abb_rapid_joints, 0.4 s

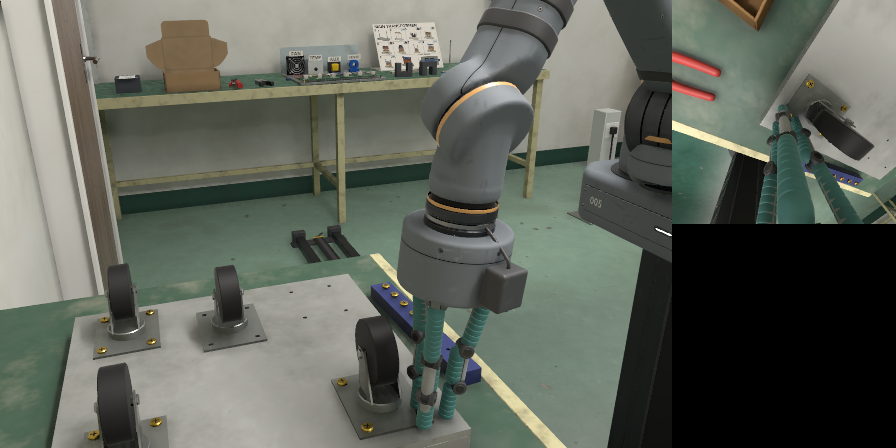R joints -46 30 33 113 -14 33 -65, 527 203 825, 9 -2 -100, 97 -21 10, 19. Torso joints 696. Base. Camera 754 651 1215, -26 -90 -36, -96 29 -2
MoveAbsJ [-45.8,29.5,33.1,113.4,-14.0,33.4,-65.1], vmax, fine, tool0;
g_MoveTo 19.4;
Set_torso [695.7];
Set_base [0.0,0.0,0.0];

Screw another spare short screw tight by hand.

MoveAbsJ [-39.7,23.6,31.7,116.2,-8.9,31.2,-91.1], vmax, fine, tool0;
g_MoveTo 0.5;
Set_base [0.0,-0.1,0.0];
